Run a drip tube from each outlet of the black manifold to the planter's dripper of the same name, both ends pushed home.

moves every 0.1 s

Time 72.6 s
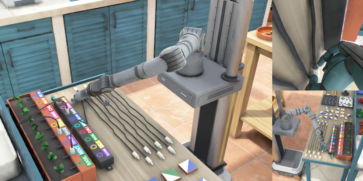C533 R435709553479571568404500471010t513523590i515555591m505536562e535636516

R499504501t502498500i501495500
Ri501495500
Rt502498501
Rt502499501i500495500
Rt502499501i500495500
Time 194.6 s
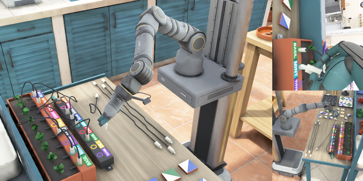C533 R470665453447582519457493410004t515526591i516546592m506538552e517607544

R484538498513493518500
R492542499512493517500
R497544500510494515500t501513493i503487492
R500543500508495511500t501508496i502491495
R500540501t500508496i501492495
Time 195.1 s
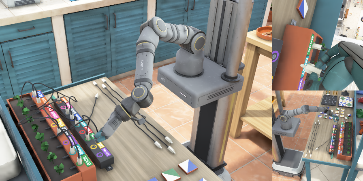C533 R465681453428565526466500406004t515526591i516546592m506538552e518615536

R500533501502499503500
R500526501
R500517501
R500509501
hold
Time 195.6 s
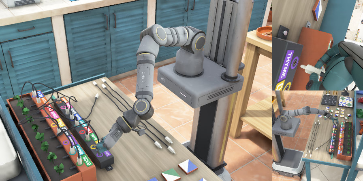C533 R465691453426562526467500406004t514526591i515546592m506538552e517621533

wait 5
R499499501
hold
hold
R500502500
R500505500501500501500
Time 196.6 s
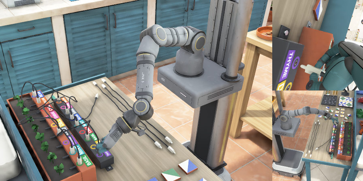C533 R465692453426562526467500406004t514526591i516546592m506538552e517621533

R500507500
R500507500
R500506500
R500506500e498506500
R500507501
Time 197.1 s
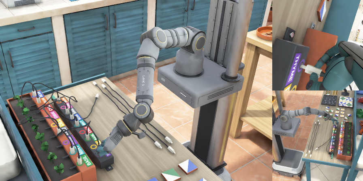C533 R465695452426561527467501406004t514526591i516546592m506538552e518623532

R500508502
R500509502
R500511502t502509495i502490494
Rt503511495i503488493
Rt503512494i503486492
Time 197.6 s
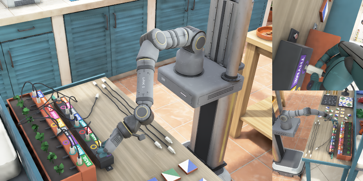C533 R465696452425561527467500406004t513526590i515547591m506538552e517625532

Rt503514493i503485491
Rt504515492i504484489
Rt504516492i504483489
hold
hold
